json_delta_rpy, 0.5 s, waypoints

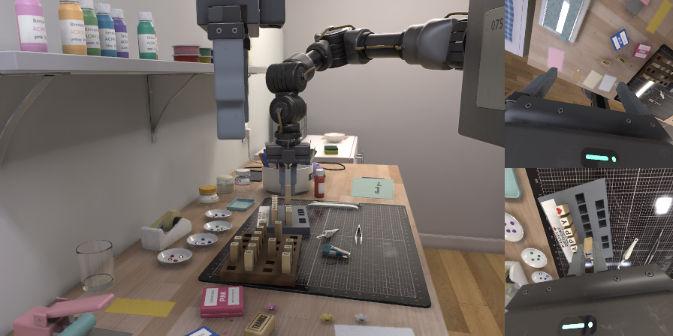R 465 -375 815, 0 0 -100, -100 5 0, 14. L 559 298 1071, 0 0 -100, 0 -100 0, 110. Base. Camera 537 675 1106, 2 -98 -22, -100 -2 -2

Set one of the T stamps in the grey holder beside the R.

{"right": {"position": {"x": 0.0, "y": 2.0, "z": -48.0}, "rotation": {"roll": 0.0, "pitch": 0.0, "yaw": 0.1}, "grip": 0.09}, "left": {"position": {"x": 0.9, "y": 0.6, "z": -0.9}}, "base": {"forward": 0.6, "left": 0.0, "turn_left": 0.0}}
